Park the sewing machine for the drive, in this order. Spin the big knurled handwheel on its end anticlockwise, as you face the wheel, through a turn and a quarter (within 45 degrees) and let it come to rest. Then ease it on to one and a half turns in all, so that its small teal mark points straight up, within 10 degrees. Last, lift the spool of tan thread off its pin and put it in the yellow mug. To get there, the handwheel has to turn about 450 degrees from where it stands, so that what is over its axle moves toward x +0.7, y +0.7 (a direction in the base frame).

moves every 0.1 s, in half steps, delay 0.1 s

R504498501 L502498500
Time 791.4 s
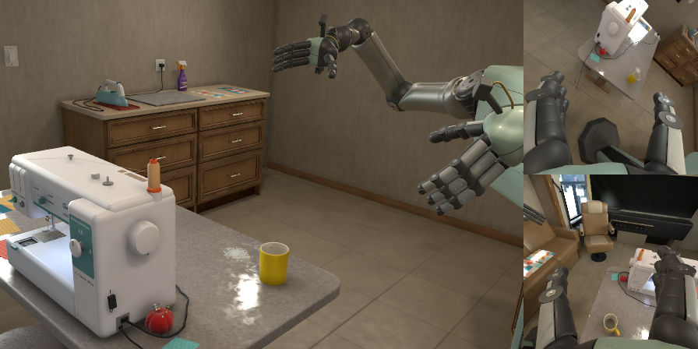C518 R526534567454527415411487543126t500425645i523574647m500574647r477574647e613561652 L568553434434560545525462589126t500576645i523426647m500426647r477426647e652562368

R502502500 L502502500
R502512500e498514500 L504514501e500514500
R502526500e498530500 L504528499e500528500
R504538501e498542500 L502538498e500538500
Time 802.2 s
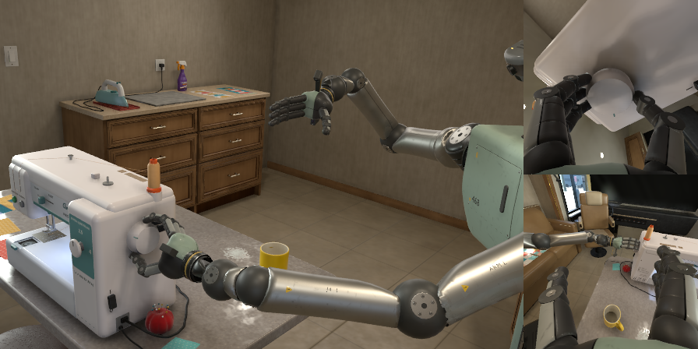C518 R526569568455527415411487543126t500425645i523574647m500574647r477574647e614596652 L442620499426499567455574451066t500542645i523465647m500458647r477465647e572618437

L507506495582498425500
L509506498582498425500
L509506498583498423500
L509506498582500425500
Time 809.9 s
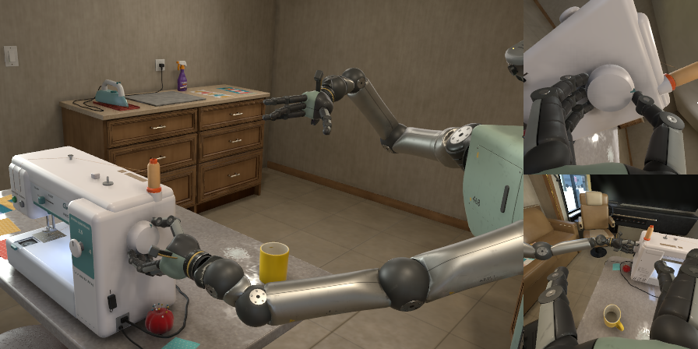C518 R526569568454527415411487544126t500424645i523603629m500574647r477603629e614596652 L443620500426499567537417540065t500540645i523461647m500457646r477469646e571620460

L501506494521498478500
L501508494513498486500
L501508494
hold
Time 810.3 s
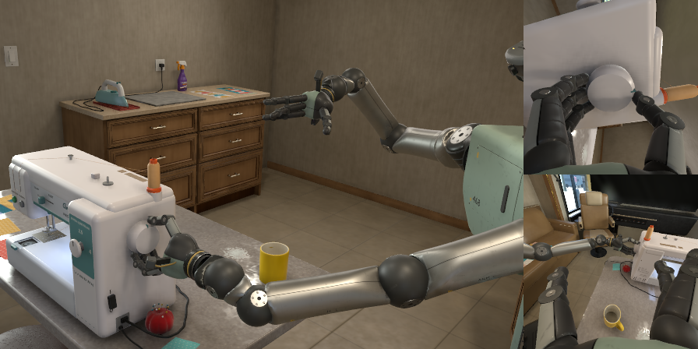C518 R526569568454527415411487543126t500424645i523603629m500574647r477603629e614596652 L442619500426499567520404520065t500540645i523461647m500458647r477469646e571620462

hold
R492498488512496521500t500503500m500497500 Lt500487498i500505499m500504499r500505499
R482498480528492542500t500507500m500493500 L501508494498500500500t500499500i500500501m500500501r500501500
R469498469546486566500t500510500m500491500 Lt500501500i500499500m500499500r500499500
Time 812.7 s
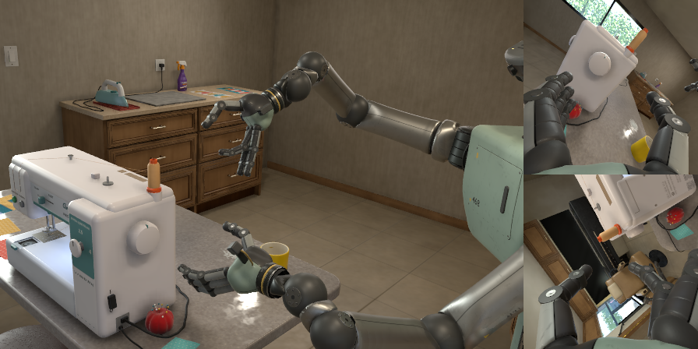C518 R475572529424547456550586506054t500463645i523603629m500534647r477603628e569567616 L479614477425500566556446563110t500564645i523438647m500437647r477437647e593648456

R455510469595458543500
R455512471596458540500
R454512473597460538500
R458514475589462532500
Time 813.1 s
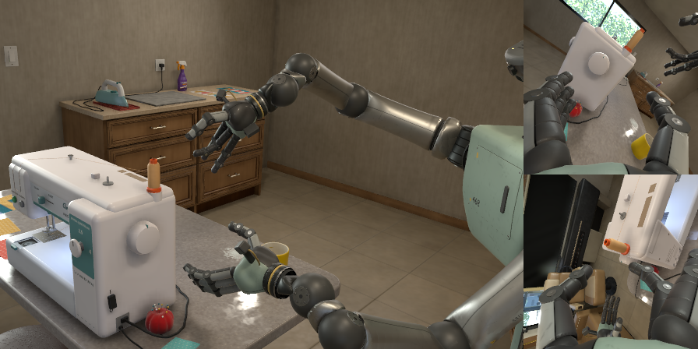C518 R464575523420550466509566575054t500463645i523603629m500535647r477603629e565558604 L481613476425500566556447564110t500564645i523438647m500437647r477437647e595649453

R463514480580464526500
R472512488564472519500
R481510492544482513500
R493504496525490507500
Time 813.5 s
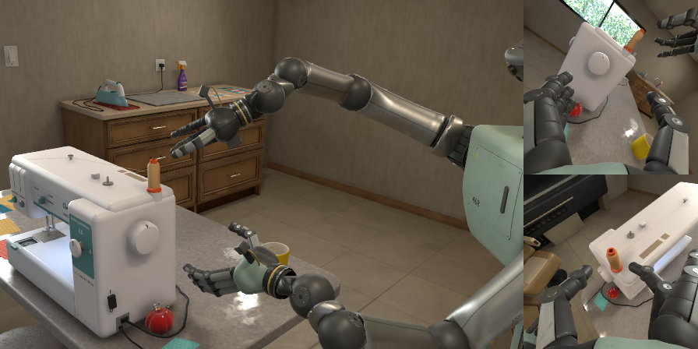C518 R455578519418551475477511597054t500463645i523603629m500535647r477603629e564551592 L481613476425500566556447564110t500564645i523438647m500437647r477437647e595649453

hold
hold
hold
R502500500
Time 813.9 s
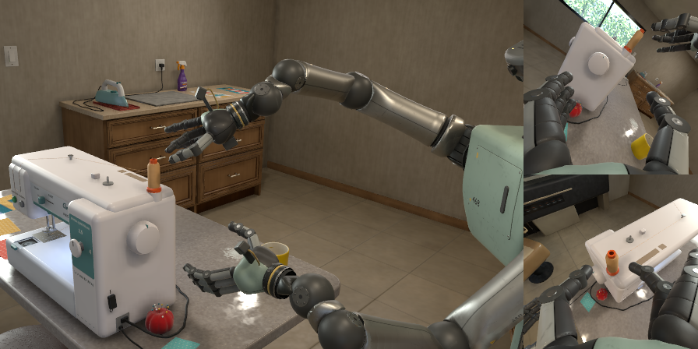C518 R454579518417551477473499596054t500463645i523603629m500535647r477603629e563550590 L481613476425500566556447563110t500564645i523438647m500437647r477437647e595649453

hold
L502498502
R504498499 L502498502
hold
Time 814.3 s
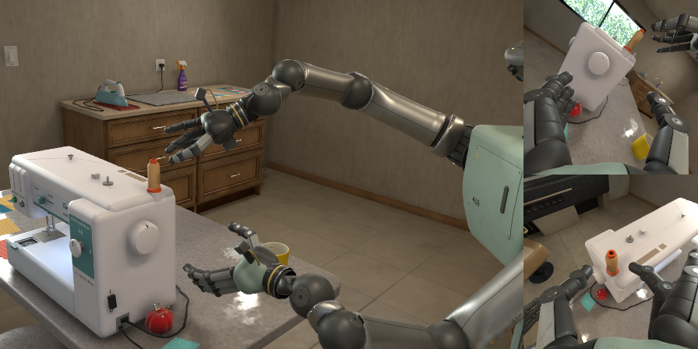C518 R454579518417551477473500596054t500463645i523603629m500535647r477603629e563550590 L481613476425500566556447564110t500564645i523438647m500437647r477437647e595649453

R504498501 L502498500
hold
hold
R492504498t500504500m500496500
R478512496t500505500m500495500
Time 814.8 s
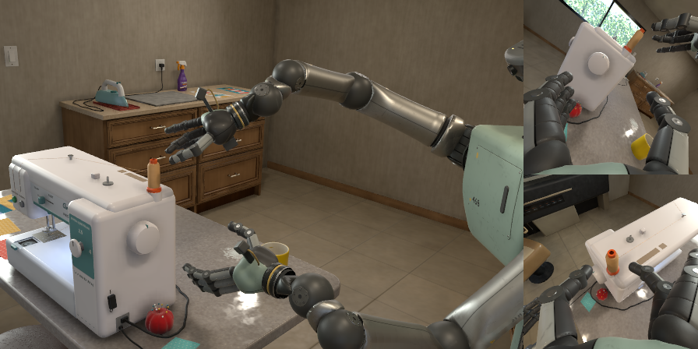C518 R454579518417551477473500596054t500463645i523603629m500535647r477603629e563550590 L480613477425500566556447563110t500564645i523438647m500437647r477437647e595649453

R473518493t500505500m500494500
R471518490t500505500m500494500
R477514493t500505500m500494500
R485510495500500502500t500505500m500494500
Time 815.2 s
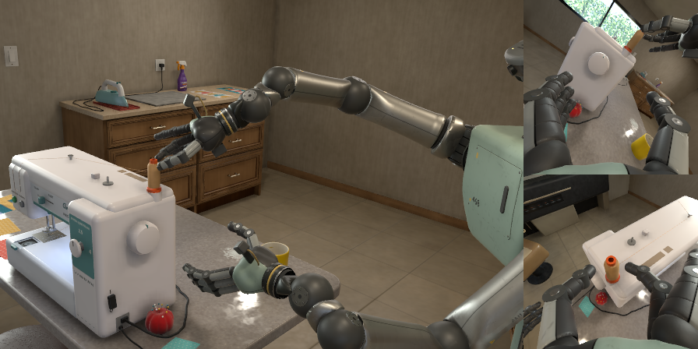C518 R447583517417551477473500596042t500469645i523603629m500528647r477603629e562552585 L480613477425500566556447564110t500564645i523438647m500437647r477437647e595649453

R490506498t500505500m500494500
R494504499t500506500m500494500
Rt500506500m500494500
Rt500505500m500494500
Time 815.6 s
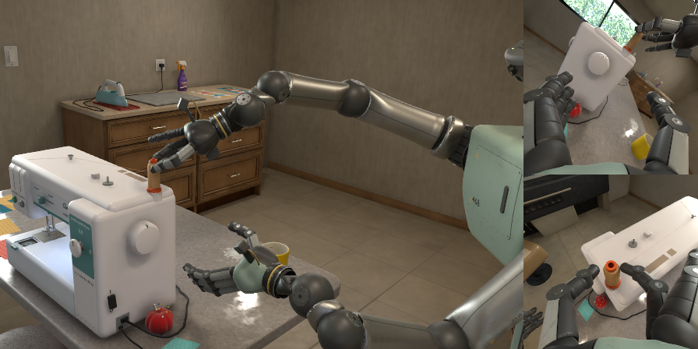C518 R444585516417551477473500596031t500474645i523603629m500522647r477603629e561554582 L480613477425500566556447564110t500564645i523438647m500437647r477437647e595649453

Rt500505500m500494500
Rt500505500m500499499
Rt500502499i500499501m500495498r500499501
Rt500505498i500496503m500490496r500496503
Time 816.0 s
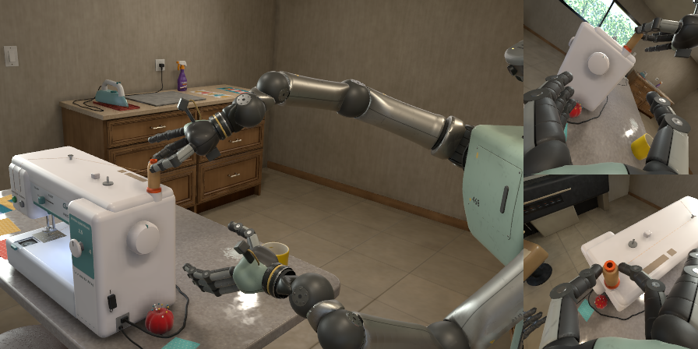C518 R444585516417551477473500596023t500478646i523603629m500519647r477603629e561554582 L480613477425500566556447563110t500564645i523438647m500437647r477437647e595649453

Rt500508497i500494505m500484495r500494505
Ri500494505m500485495r500494505
R504496501i500494505r500494505
R506494501t500509497i500494505r500494505
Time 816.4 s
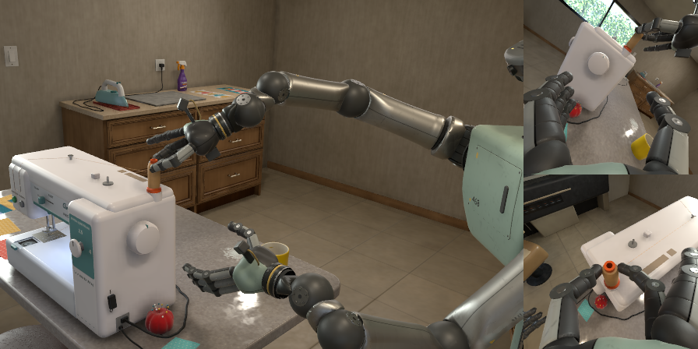C518 R444585516417551477473500596021t500479645i523597634m500517647r477597634e561554582 L480613477425500566556447563110t500564645i523438647m500437647r477437647e595649453

Ri500493505r500493505
Ri500493504r500493504
Ri500494504r500494504
Ri500493504r500493504
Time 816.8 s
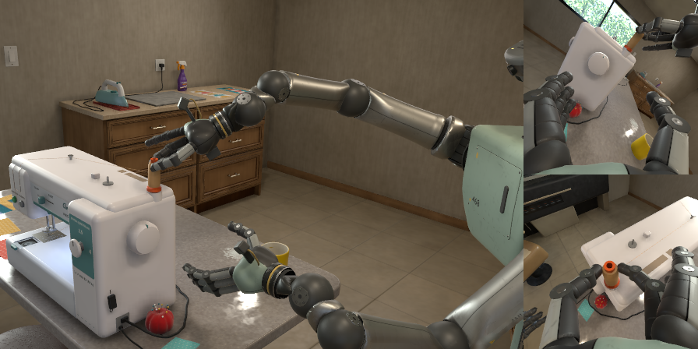C518 R444584516417551477473500596021t500479645i523589640m500517647r477589640e561553582 L480613477425500566556447564110t500564645i523438647m500437647r477437647e595649453

R504488499i500493504r500493504
R504472499i500496502r500496502
R504448501i500497502r500497502
R504428501
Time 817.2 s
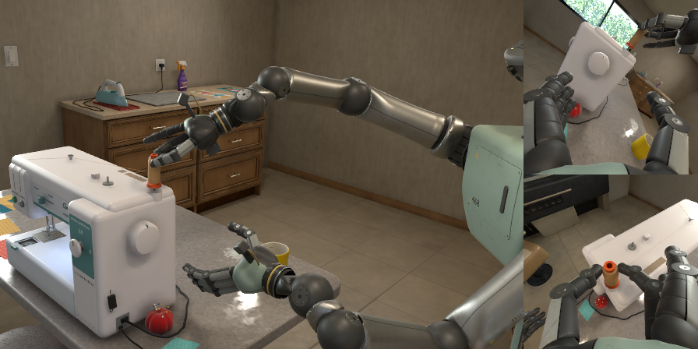C518 R444581516417551477473500596021t500479645i523582643m500517647r477582643e561552582 L480613477425500566556447564110t500564645i523438647m500437647r477437647e595649453

R513418505
R529420516i500500499r500500499
R551436533
R574464549i500500499r500500499
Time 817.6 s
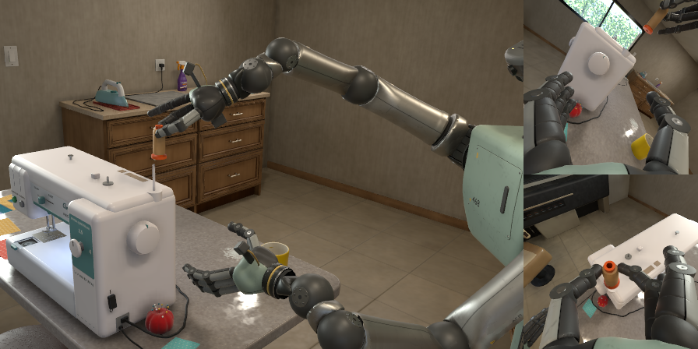C518 R448564518417551477473500596021t500479645i523581644m500517647r477581644e564544580 L480613476425500566556447563110t500564645i523438647m500437647r477437647e595649453

R586488558498502498500i500497501r500497501
R590502559499504496500
R589514556501506494500
R587522554501506494500
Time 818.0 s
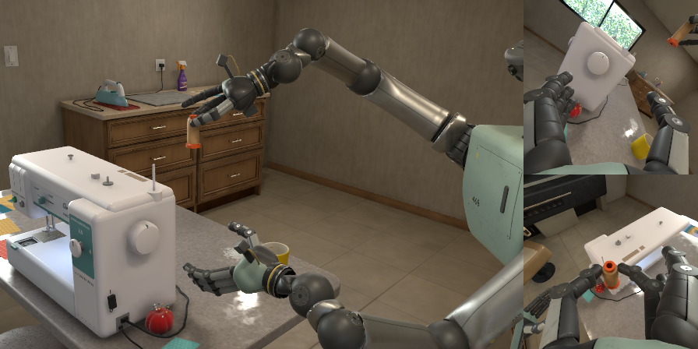C518 R464562529417551478475500597021t500479645i523579644m500517647r477579644e570541599 L481613477425500566556447563110t500564645i523438647m500437647r477437647e595649453

R584532551501506494500
R580542551501506494500e531510561
R578550548501506494500
R575556545501506494500
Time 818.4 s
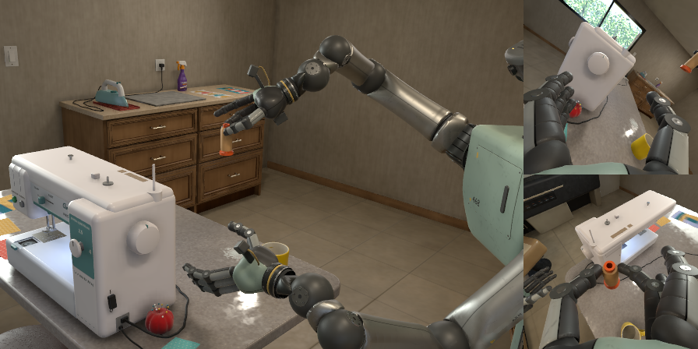C518 R482568540418554482479500598021t500479645i523578645m500517647r477578645e577543615 L480613477425500566556447563110t500564645i523438647m500437647r477437647e595649453

R571564543501506494500
R567570542501506494500
R562574539501508494500e523524539
R558578536501508494500e526510532
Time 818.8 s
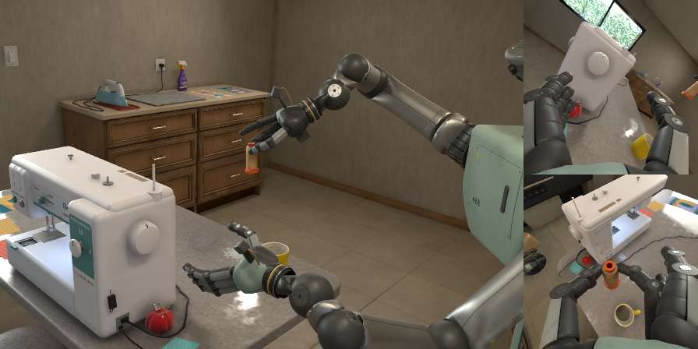C518 R499584551419557487484500599021t500479645i523578645m500517647r477578645e584548626 L480613477425500566556447563110t500564645i523438647m500437647r477437647e595649453

R557580532501506494500e525512529
R555582531501506494500e517524528
R547588530501506494500e506534520
R538590524501506496500e499536514
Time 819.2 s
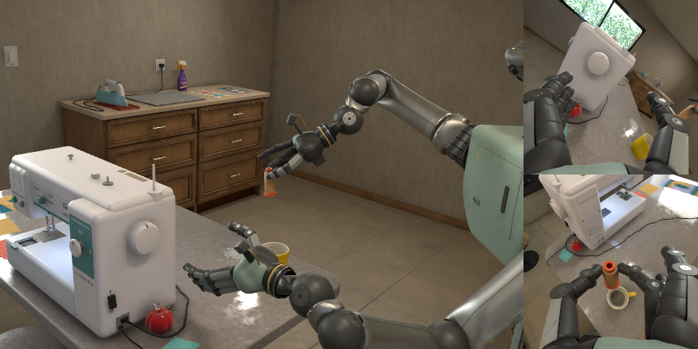C518 R509600558420560491489500599021t500479645i523578645m500517647r477578645e589552633 L481613477425500566556447563110t500564645i523438647m500437647r477437647e594649453

R531596516501506496500
R522598511501504496500
R513590507
R507568504
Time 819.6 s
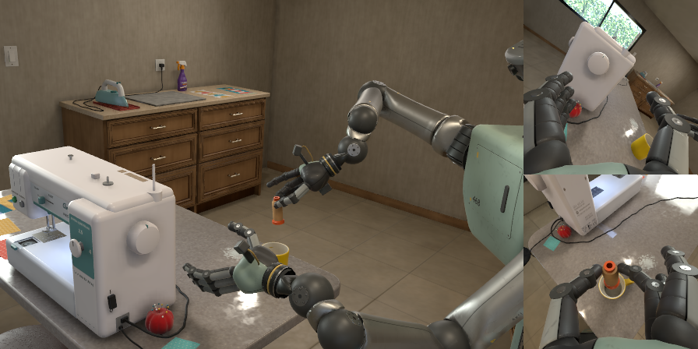C518 R516621562422562494493500600021t500479645i523578645m500517647r477578645e588561636 L480613477425500566556447564110t500564645i523438647m500437647r477437647e595649453

R504540501500502500500
R504516499
hold
hold
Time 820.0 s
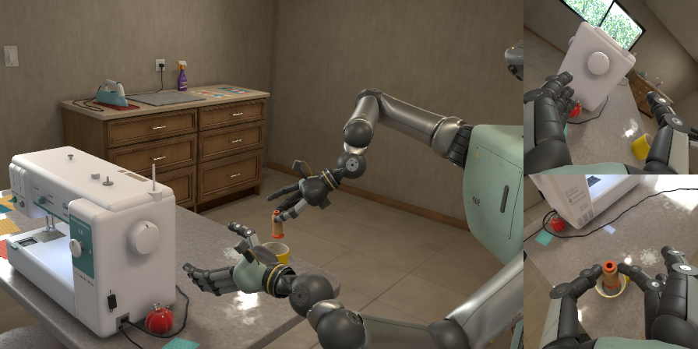C518 R517631563422563495494500600021t500479645i523578645m500517647r477578645e587566637 L480613477425500566556447564110t500564645i523438647m500437647r477437647e595649453

hold
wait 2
R501498496
hold
hold
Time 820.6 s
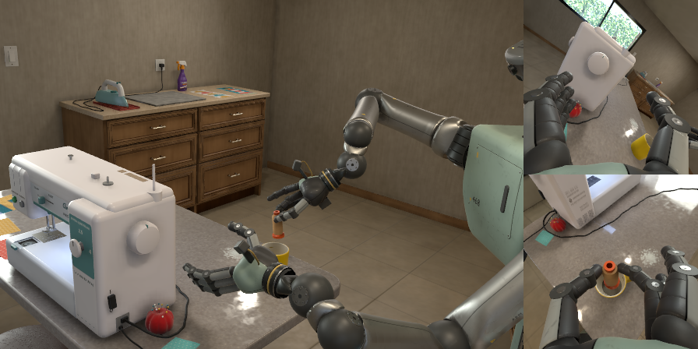C518 R516631563422563495494500600021t500479645i523578645m500517647r477578645e587566637 L480613477425500566556447564110t500564645i523438647m500437647r477437647e595649453

hold
R503512495
R504530491
R504544491
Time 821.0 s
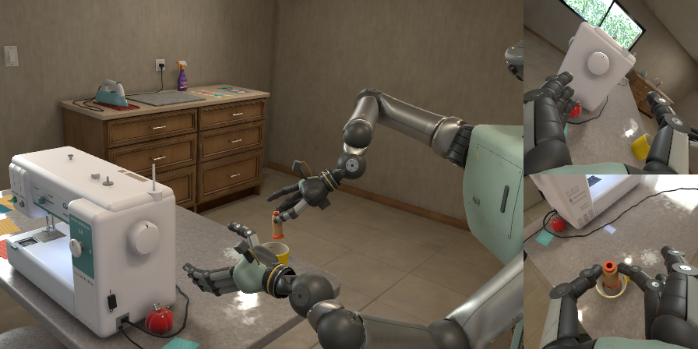C518 R516632562422563495494500600021t500479645i523578645m500517647r477578645e586567636 L481613477425500566556447564110t500564645i523438647m500437647r477437647e595649453

R504552493
R503556496
R502554498
R504546499
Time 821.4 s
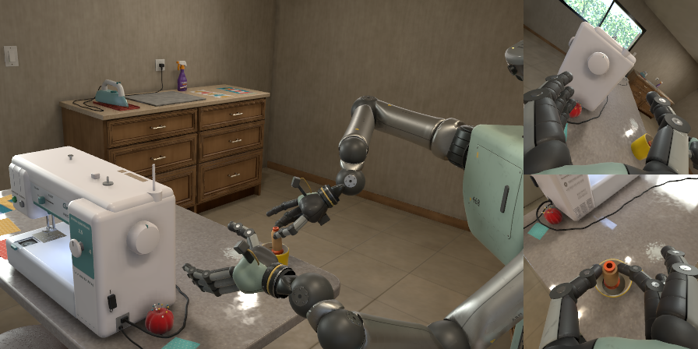C518 R517642561422563495494500600021t500479645i523578645m500517647r477578645e584573635 L480613477425500566556447564110t500564645i523438647m500437647r477437647e595649453

R504538499
R502528498
R502518498
R502508498
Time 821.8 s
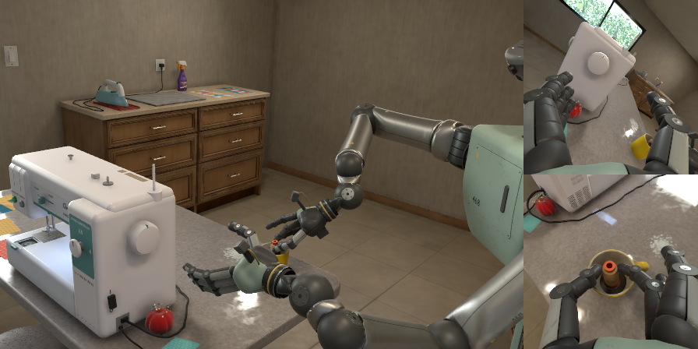C518 R517653561422563495494500600021t500479645i523578645m500517647r477578645e585579636 L480613477425500566556447564110t500564645i523438647m500437647r477437647e595649453

hold
hold
R502498498t500507498m500490497
Rt500502499m500497499
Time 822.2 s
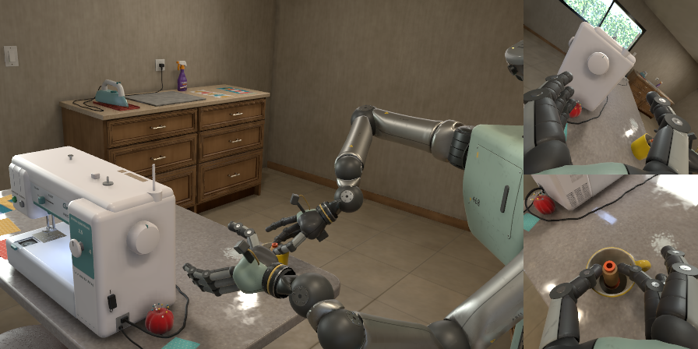C518 R517654561422563495494500600021t500479645i523578645m500517647r477578645e585580637 L480613477425500566556447564110t500564645i523438647m500437647r477437647e595649453

Rt500499500m500501500
R502494498
R502476498t500499500
R504454499t500499500m500500499
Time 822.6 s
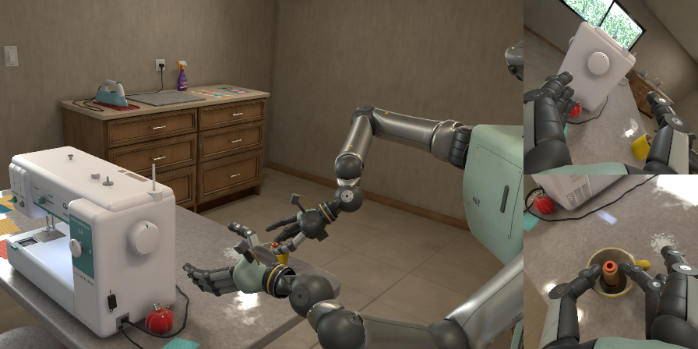C518 R517654561422563495494500600024t500478645i523578645m500519647r477578645e585580637 L480613477425500566556447564110t500564645i523438647m500437647r477437647e595649453

R515430499t500497500m500503500
R524412501t500493500i500508496m500508500r500508496e498446491
R533406500t500490500i500514493m500511500r500514493e500436490
R538410502t500489500i500514492m500511500r500514492e504430489
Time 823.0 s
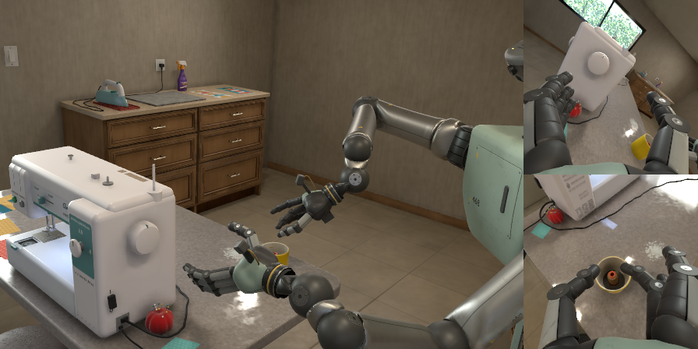C518 R519640561422562494493501600030t500475645i523580644m500522647r477580644e585572636 L480613477425500566556447564110t500564645i523438647m500437647r477437647e595649453

R535426501t500488500i500513491m500511500r500513491e508430489
R526446501i500511491m500509500r500511491e510438490
R516472499t500495500i500509493r500509493
R506490499
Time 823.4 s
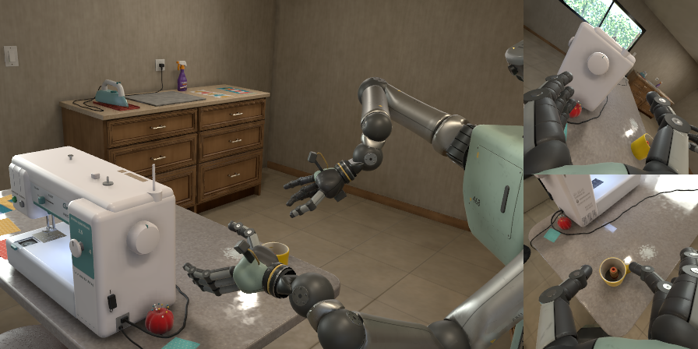C518 R526625562422562495493500600055t500463645i523597634m500535647r477597634e588558635 L481613477425500566556447563110t500564645i523438647m500437647r477437647e594649453

hold
hold
hold
hold
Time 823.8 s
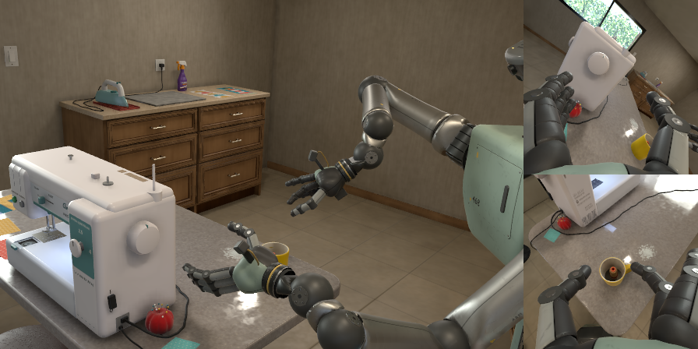C518 R526624562422563495494500600059t500461645i523602629m500538647r477602629e588557634 L480613477425500566556447564110t500564645i523438647m500437647r477437647e595649453

hold
hold
hold
hold
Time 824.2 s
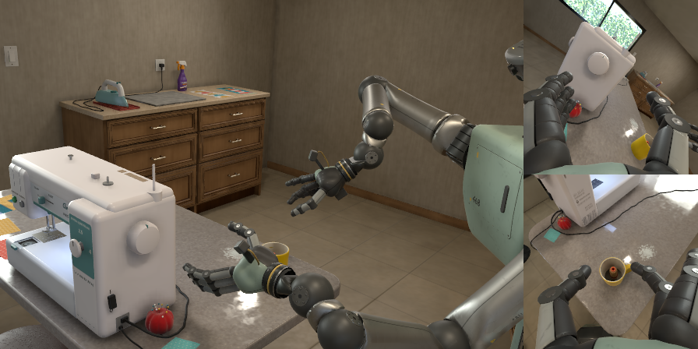C518 R526624562422563495494500600059t500461645i523602629m500538647r477602629e588557634 L480613477425500566556447564110t500564645i523438647m500437647r477437647e595649453

hold
hold
hold
hold
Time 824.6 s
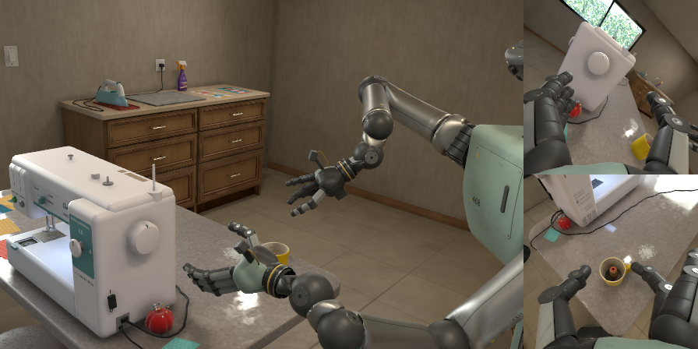C518 R526624562422563495494500600059t500461645i523602629m500538647r477602629e588557634 L480613477425500566556447564110t500564645i523438647m500437647r477437647e595649453

done
